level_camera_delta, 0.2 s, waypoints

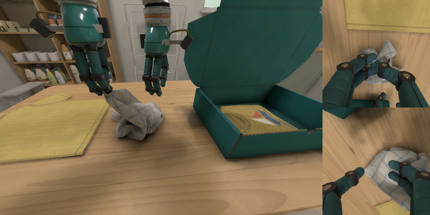R -6 132 308, 1 100 1, -35 1 -94, 44, tips 0 -31 145, 12 30 147, -12 30 147. L -140 108 246, 0 100 0, -10 0 100, 0, tips 0 -1 142, 12 -7 149, -12 -1 142. Base. Head -6 34. Camera 236, 0 57 82, 100 0 0

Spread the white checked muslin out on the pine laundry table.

R482514526501516496499t500500500i500500500m500500500 L500500500500501500500t500476483i500529482m500513493 B500500500 E498498
